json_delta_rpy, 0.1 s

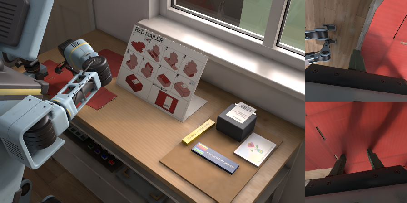R 580 54 16, 21 -2 -98, 11 99 0, 59. L 412 173 11, -1 -3 -100, 99 -11 -1, 0. Base. Camera -374 -970 1009, 65 41 -64, 54 -84 0

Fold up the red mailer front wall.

{"left": {"position": {"x": 0.6, "y": -0.9, "z": 4.4}, "rotation": {"roll": 0.1, "pitch": -1.1, "yaw": 0.0}}}
